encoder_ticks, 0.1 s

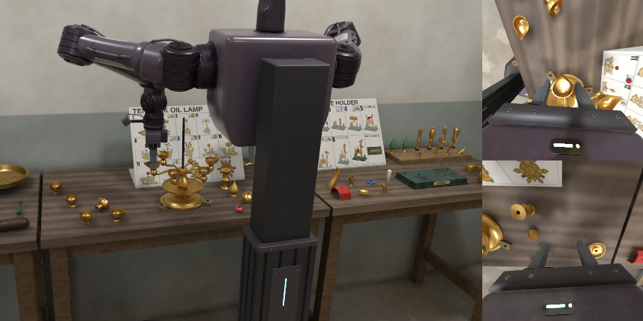R joints 103 34 -128 109 -58 1 -24, 426 -157 921, 0 0 -100, 10 -100 0, 56. L joints 99 52 -121 114 -66 -5 48, 409 228 930, 0 0 -100, 98 -21 0, 48. Torso joints 811. Base. Camera -1132 511 1536, 87 -34 -35, -34 -94 6
3216,2438,597,3287,1390,2056,1770,56,3172,2635,676,3344,1294,1995,2592,48,811,0,0,2048

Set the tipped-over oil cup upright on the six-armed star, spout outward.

3216,2438,597,3287,1390,2055,1770,56,3183,2641,683,3355,1281,2003,2597,48,811,0,0,2048
